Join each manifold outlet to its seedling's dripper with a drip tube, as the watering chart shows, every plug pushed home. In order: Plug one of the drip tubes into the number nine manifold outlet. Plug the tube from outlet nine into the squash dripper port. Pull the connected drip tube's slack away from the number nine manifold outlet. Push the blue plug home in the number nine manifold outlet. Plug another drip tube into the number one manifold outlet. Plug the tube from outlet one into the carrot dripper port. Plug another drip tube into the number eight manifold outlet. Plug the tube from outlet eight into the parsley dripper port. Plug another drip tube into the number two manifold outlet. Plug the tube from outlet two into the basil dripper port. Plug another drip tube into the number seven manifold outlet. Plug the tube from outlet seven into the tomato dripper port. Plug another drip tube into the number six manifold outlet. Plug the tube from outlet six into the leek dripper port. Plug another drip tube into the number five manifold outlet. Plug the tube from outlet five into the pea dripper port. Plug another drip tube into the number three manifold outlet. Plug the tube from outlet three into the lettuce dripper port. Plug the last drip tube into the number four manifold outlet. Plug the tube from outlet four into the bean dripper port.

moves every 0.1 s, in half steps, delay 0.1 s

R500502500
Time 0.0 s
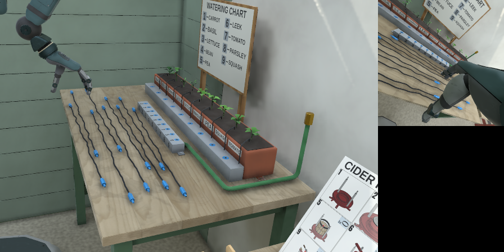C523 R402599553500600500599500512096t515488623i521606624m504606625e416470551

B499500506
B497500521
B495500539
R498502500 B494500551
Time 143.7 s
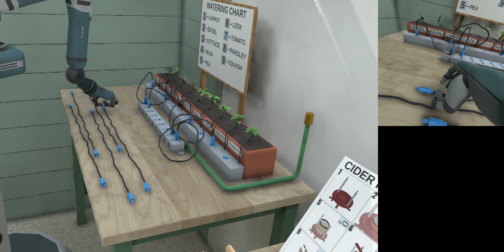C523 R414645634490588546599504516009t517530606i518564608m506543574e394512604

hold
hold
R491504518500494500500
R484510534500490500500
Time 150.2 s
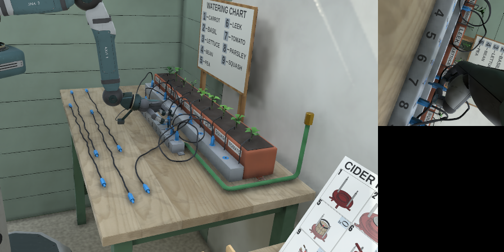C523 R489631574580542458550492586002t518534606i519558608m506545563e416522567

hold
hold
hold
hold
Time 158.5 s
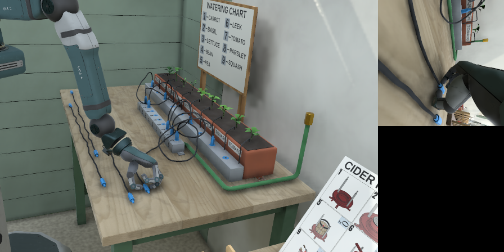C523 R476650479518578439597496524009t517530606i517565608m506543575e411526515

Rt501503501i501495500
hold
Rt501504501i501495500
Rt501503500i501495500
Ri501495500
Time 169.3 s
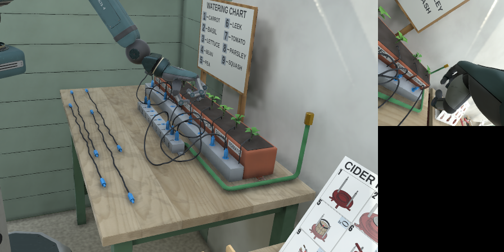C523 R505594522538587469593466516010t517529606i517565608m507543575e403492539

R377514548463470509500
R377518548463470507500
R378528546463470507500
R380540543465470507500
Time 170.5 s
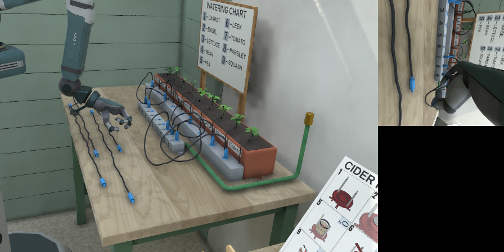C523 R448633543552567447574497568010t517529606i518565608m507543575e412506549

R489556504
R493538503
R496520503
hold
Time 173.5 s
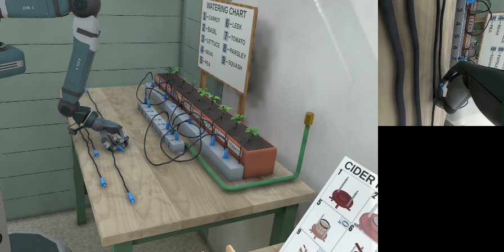C523 R446650542552567447574496567002t516534606i518559607m507543567e419526549

R497456507502500500500i502490495m500500497
R500436510506502501500t501507497i501493497m500500497
R509418517517508505500t502506497i501495497m500501498
R521402524530514507500
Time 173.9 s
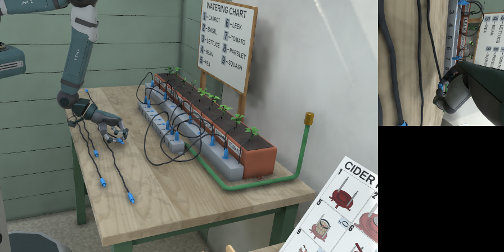C523 R446641544551568448574495567002t517534607i519558608m507543564e416517550

R532388530540522509500i501494497
R537384536547526509500t501507497m500501499
R542390541551530511500t500508496i501493497
R547402546553532512500t500506497i501495498
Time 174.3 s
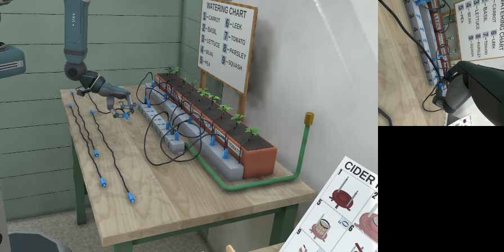C523 R452618551540584463584483552003t518533607i518558607m507545563e402489552

R551422551554534514500i501494498
R554442557554534516500t501508496i501493497
R557464562552534516500t501509496i501492496
R558482566550534517500t502510495i502491495
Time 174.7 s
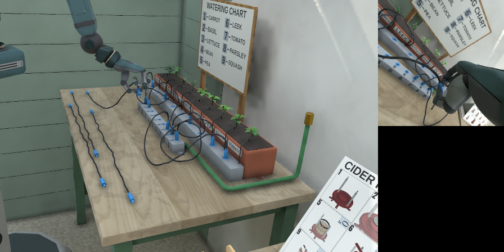C523 R462600562525596491595477521003t517533607i518558608m507545562e388475555

R560502570550536517500t501512494i502490494
R559522574548536515500t502513493i503489493
R556556569541532514500i502489493
R549586562535528514500
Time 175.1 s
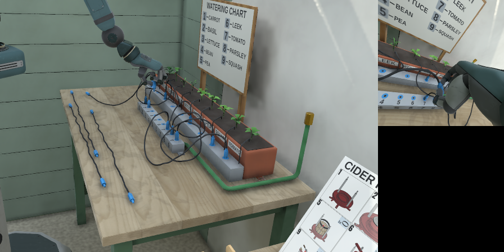C523 R474600578514596523599488488003t517534607i519558608m507545562e392479559

R533606543522518508500t502511494
R516612521509506502500
R506598509
R503580506
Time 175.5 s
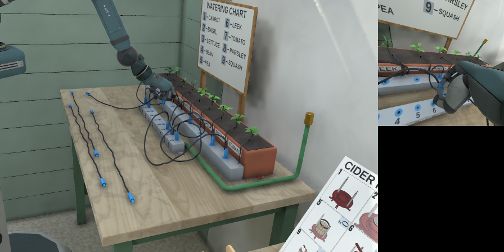C523 R482623589511592537596499473003t517534606i518558608m507545562e408500566

R501560504
R500542502t501508496i501492496
R500522500t501507497i501493497
Rt501505498i501495498
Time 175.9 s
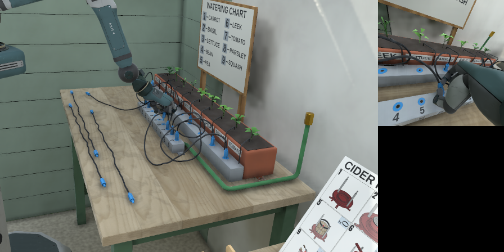C523 R483634590511592537596499474003t517534606i518558607m507545562e411508567

Rt501506498
hold
Rt501506497i501494497
R501508504500500500500
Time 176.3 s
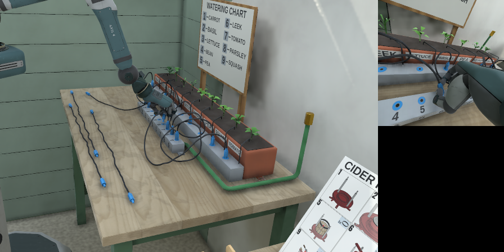C523 R483634589512592537596498474003t517534607i518558608m507545562e412508567

R502516508
R503516506
R502512502
R498510498498498500500
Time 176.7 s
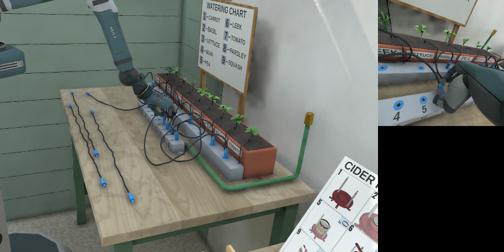C523 R483636591512592537597498474003t517534607i518558608m507545562e412510567

R497506496
R498502492498498500500
R496500489496498501500
R496500489496498501500
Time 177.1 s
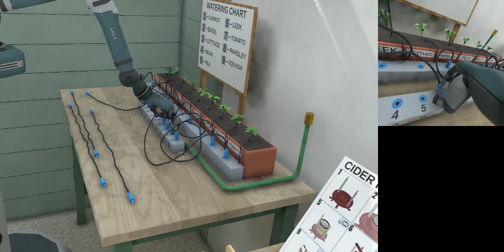C523 R483637590511593536597498475003t517534607i518558608m507545562e412511567

R496504489496498501500t500508497i501493497
R496506489496498501500t501509496i502492496
R496508491496498501500t501510495i502491495
R499508494t501511494i502489494
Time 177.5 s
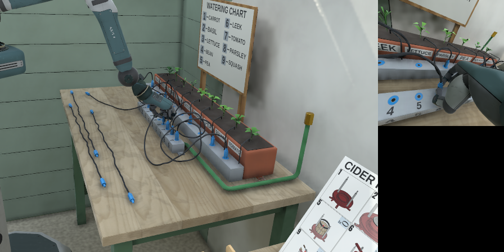C523 R482636587510594534597498477003t518534607i518558608m507545562e412510566

Rt500513494
Ri502488494
hold
hold
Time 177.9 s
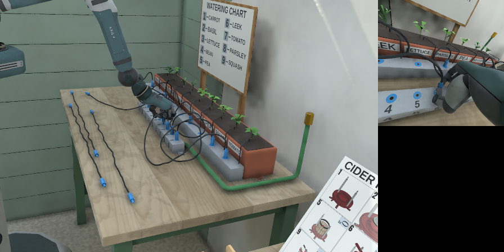C523 R482636587510594533597498477003t519534606i518558608m507545562e412509566

R500500500
R500494500
R501490504t500511494i501489494
R501490506500498498500t501508496i501492496
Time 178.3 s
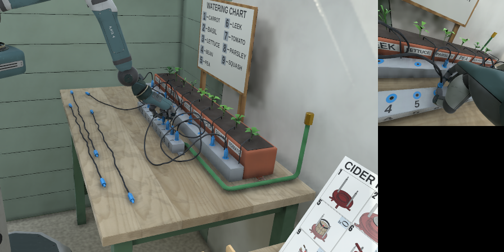C523 R482635586510594533597498477002t517534607i519558608m507545562e412508566

Rt501506497i501494497
hold
R500502502
hold
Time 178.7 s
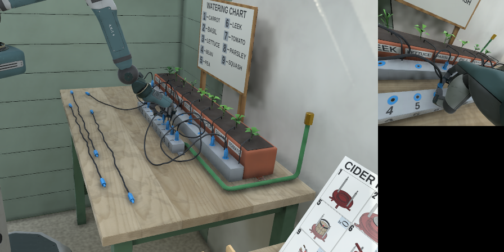C523 R482634587510594533598497478003t518534607i519558609m507545562e412508566

hold
hold
R498506502
R498510502
R498512502
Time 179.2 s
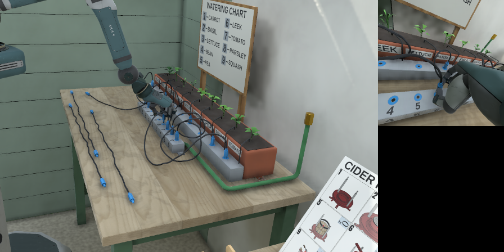C523 R482634587510594533598497478003t518534607i519558609m507545562e412508566

R500512502
R500510500
R500506498
R499506496500502502500
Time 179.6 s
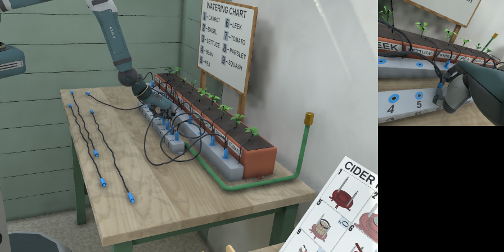C523 R482636588510594533598497478003t518534607i519558609m507545562e412510566

R499506494t501508496i501492496
R499508494500502502500t501509496i501491495
R499508494t501510495i501490494
R497508496t501511495i502489494
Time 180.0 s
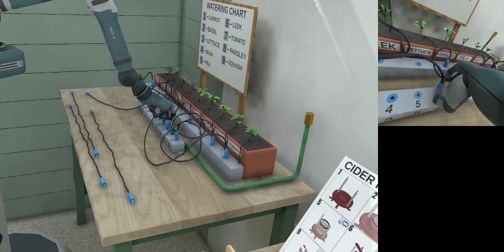C523 R482637587510594533597498477002t518534606i519558608m507545562e412510566

Rt501512493i502488493
Rt501513493
hold
hold
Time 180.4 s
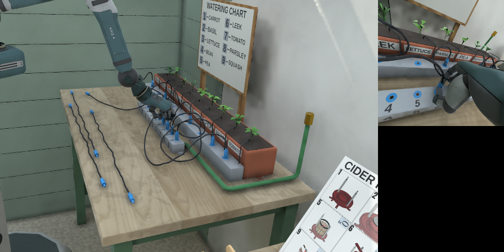C523 R482637586510594533597498477002t518534606i519558608m507545562e412510566

hold
R498506498507506503500t501515491i503485491m500500501
R495508497511512502500t502522486i504480486
R495512497508510500500i505479486
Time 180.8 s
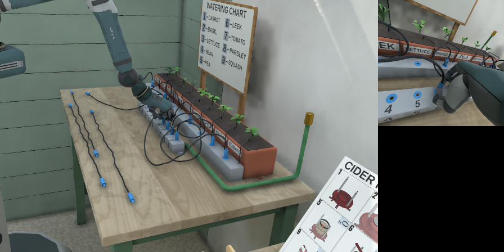C523 R482637587510593535597499475002t518534606i518558608m507545562e413510566

R494518499i504479485
R494524501500500502500
R492526502
R492528502
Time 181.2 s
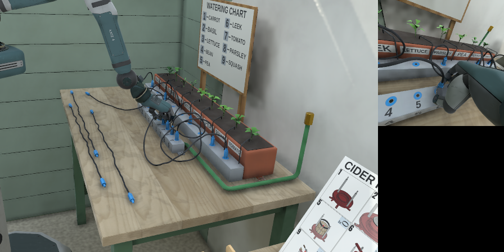C523 R482638586512592538596499471002t518534606i519558608m507545563e413512566

R492532502
hold
hold
R490524502
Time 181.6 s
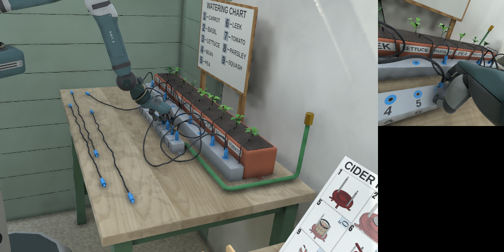C523 R482639586512592538596499471002t518535606i519559608m507545563e414513566

R492522502i504479487
R496512501t502515491i503485491m500499503
R498504500t500503498i500497498m500498507
R498502502t500495501i499505500m500500508
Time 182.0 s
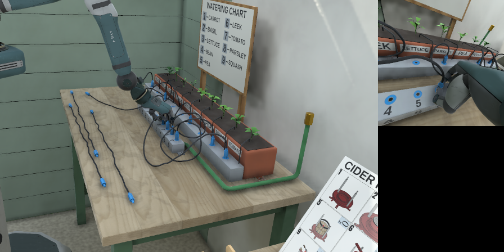C523 R482639586512592537596500471002t518534606i518558608m507544565e413512566

R498498500t500494502i499507500m499500507
R499482494500502500500t500493502i499507500
R498462490t500497500m499500505
R496438489500502500500t500500499i500501500m500500505
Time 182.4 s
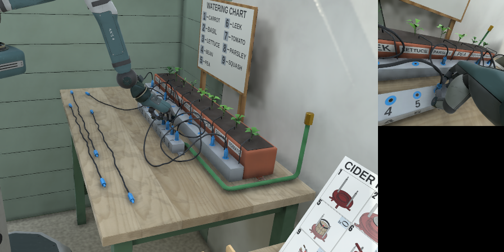C523 R481635585511592537596500470012t518528607i517566607m506544573e412508565

R496418489500502500500i500499500
R496398491500502502500m501500500
R495384495m500500498
R485380509500498500500
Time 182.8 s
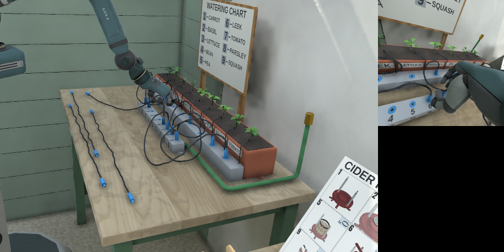C523 R481617583512592537595500469010t518529607i517565608m506544576e406496563

R469392528502494500500
R442434560502488502500
R420476584502482502500
R411504597502480502500
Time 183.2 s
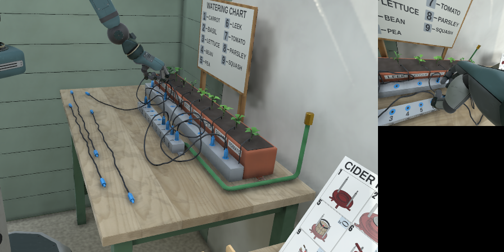C523 R471598591510592539597500475010t518529607i518565608m506544574e391479563

R409516599504478501500
R409520601504478501500
R407522601504476501500
R405522602504476501500
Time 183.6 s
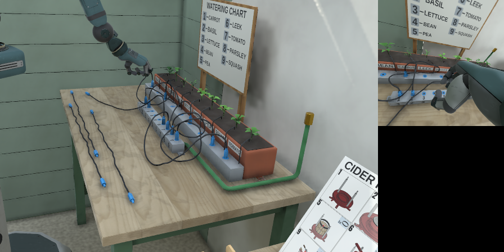C523 R452600612503591542600501490010t518529607i518565608m506544574e385476572

R405522602504474501500
R405524602504474501500
R405524602505474503500
R405524602505474503500
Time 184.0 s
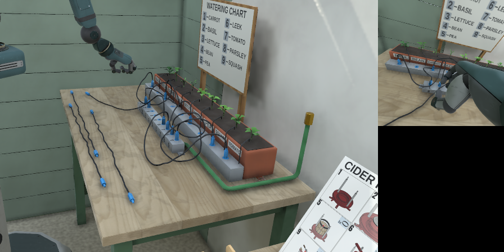C523 R432604632495590544600502509010t518529607i518565608m506544574e381477582

R405526602502472502500
R405530602502472502500
R407534599505474503500
R407540599505476503500
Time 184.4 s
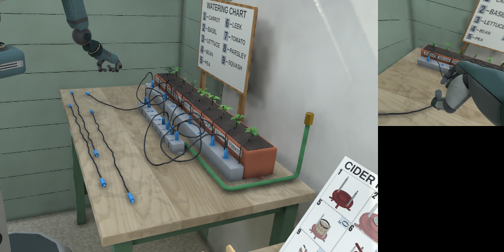C523 R413609652485589543596503529010t518529607i518565608m506544574e375481594

R409546597504476501500
R412560592502476502500
R420574583502480502500
R439588563502486502500
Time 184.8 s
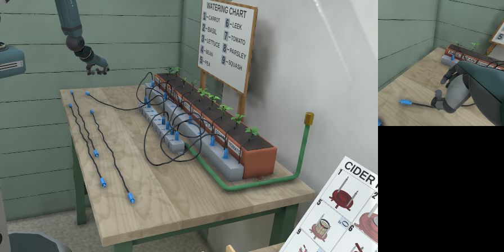C523 R395620672476588541589503545010t518529607i518565608m506544574e370490609

R459596542502490502500
R472592526502494500500
R481578518502496500500
R488556510500498500500
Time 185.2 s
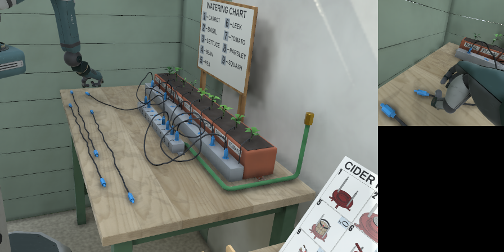C523 R387639680473587540586504551010t518529607i518565608m506544574e368507621

R493538505500498500500
R496520503
hold
hold
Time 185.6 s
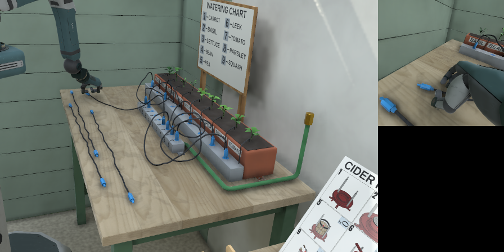C523 R385645681472587540585504552010t518529607i518565608m506544574e369515624

R498504502
R490506514500496500500
R481512528500494500500
R479522528500494500500
R484530523500494500500
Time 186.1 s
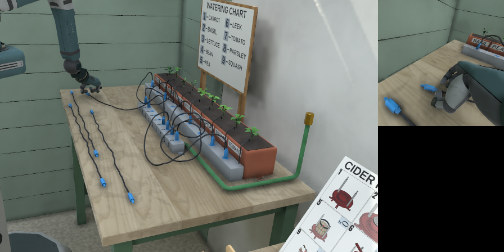C523 R383646684471587539584504554010t518529607i518565608m506544574e367517626

R490528512
R495520505
hold
hold
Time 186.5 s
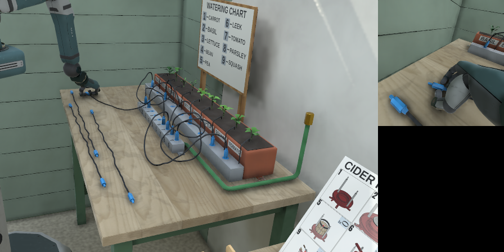C523 R381651688470587539583503556010t518529607i518564607m506544574e366521628

Rt500501499
Rt500504499i500497500m500500498
Rt500506498i501495499m500500497
Rt500508497i501493498m500500497
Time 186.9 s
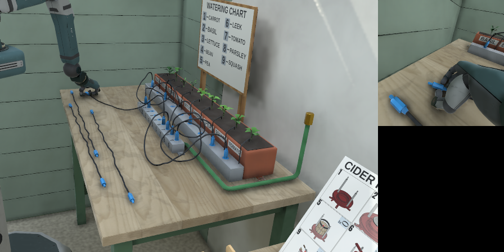C523 R381651688471587539583503556007t518531606i518563606m506544573e366522628

Ri501494498m500500497
Rt500505498i500495499m500500497
Rm500500497
Rt501505498i501495499m500500497
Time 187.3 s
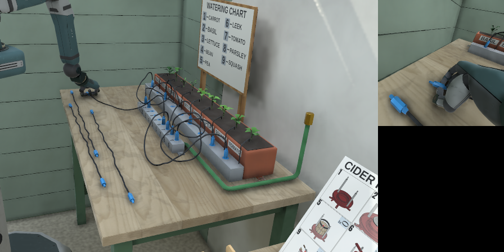C523 R381651688470587539583503556001t518535604i518560605m506544570e366522628

Rt501506498i501494499m500500497
Rm500500497
Rm500500497
Rt501507498i501493498m500500497
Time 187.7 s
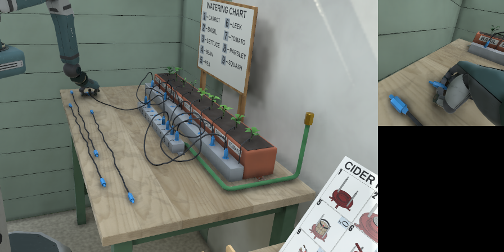C523 R381651688470587539583503556001t518536605i519559606m506544566e366522628

Rm500501498
hold
hold
hold
R500496498t500508496i501492497m500501499
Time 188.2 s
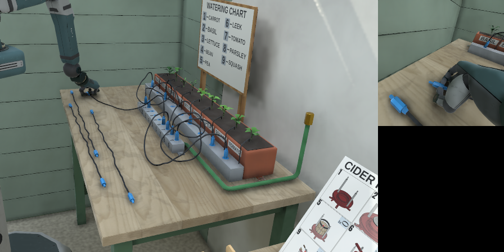C523 R381651688470587539583503556001t518536605i519559606m506545563e366522628

R501480496t501510495i502490496
R507458493500500498500t501508496i502492496
R512438490499498494500t501505498i501495498
R520420486499490486500t500504498i500496498
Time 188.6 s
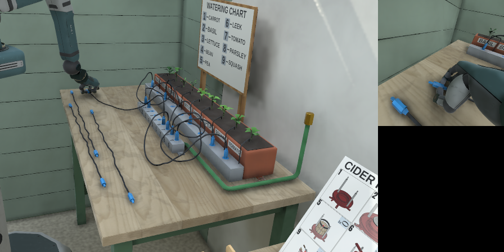C523 R381646687471588538583503556001t518536605i519559607m506545563e366517626

R528406485497482474500
R537394481496476466500t500506497i500494497
R545388477494474460500t501507496i501493496
R548390476492472457500t501508496i501492496
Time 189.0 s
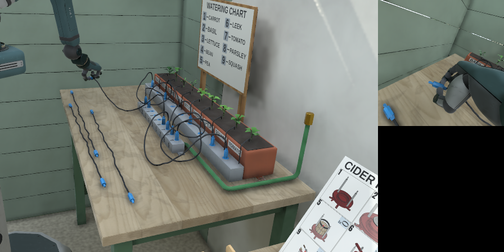C523 R388626683482592534575490566002t518536606i518559607m506545562e366499618

R556394473491472453500t501509495i502491495
R567406465489474451500t501510495i502490495
R580420458486478450500
R593438454485484452500t501511495i502489495
